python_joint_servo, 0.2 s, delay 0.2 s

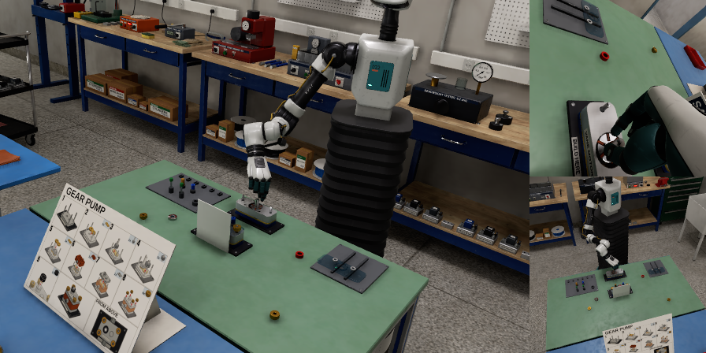R joints 7 29 101 46 -71 -25, 473 -323 94, 3 1 -100, 86 51 3, 4, tips 15 33 124, 16 59 125, 6 44 74, -10 40 66, -21 39 60. Torso joints 451. Base. Camera 2000 7 905, -89 -19 -43, -25 96 9
arm.servo_j([0.125, 0.512, 1.764, 0.808, -1.241, -0.443])
arm.gripper.move(0.004)
arm.move_thumb(0.015, 0.033, 0.124)
arm.move_index(0.016, 0.059, 0.125)
arm.move_middle(0.006, 0.044, 0.074)
arm.move_ring(-0.010, 0.040, 0.066)
arm.move_little(-0.021, 0.039, 0.060)
torso.move(0.451)
base.move(0.000, 0.000, 0.000)

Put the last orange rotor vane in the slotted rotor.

arm.servo_j([0.377, 0.457, 1.580, 0.701, -1.578, -0.571])
arm.gripper.move(0.000)
arm.move_thumb(0.015, 0.036, 0.124)
arm.move_index(0.016, 0.057, 0.125)
arm.move_middle(0.006, 0.043, 0.074)
arm.move_little(-0.021, 0.039, 0.059)
